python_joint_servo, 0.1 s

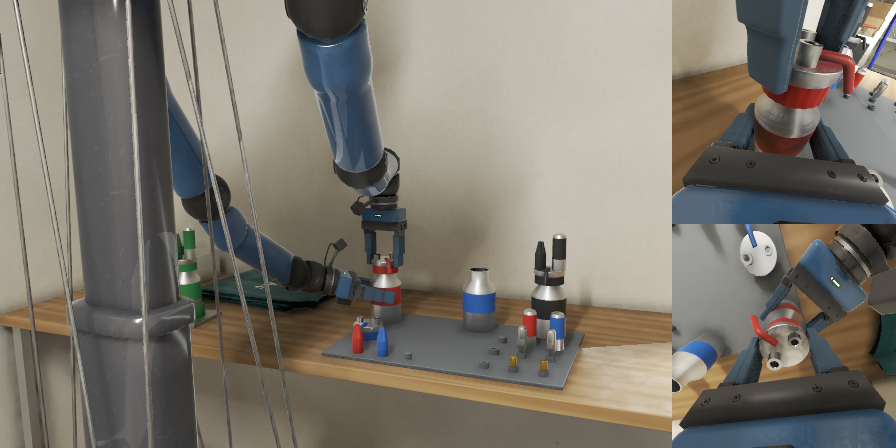R joints -19 41 50 0 -92 23, 630 -22 994, -1 0 -100, 6 100 -1, 62. L joints -9 25 32 104 -44 57, 633 -23 915, 58 -77 -26, -80 -60 0, 71. Torso joints 830. Base. Camera -775 -730 1338, 85 51 -16, 51 -86 -3
right.servo_j([-0.339, 0.719, 0.881, -0.002, -1.608, 0.399])
right.gripper.move(0.062)
left.servo_j([-0.155, 0.428, 0.557, 1.813, -0.767, 0.994])
left.gripper.move(0.071)
torso.move(0.830)
base.move(0.000, 0.000, 0.000)

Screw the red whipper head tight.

right.servo_j([-0.338, 0.715, 0.886, 0.002, -1.598, 0.878])
right.gripper.move(0.052)
left.servo_j([-0.156, 0.430, 0.554, 1.814, -0.765, 0.991])
left.gripper.move(0.060)
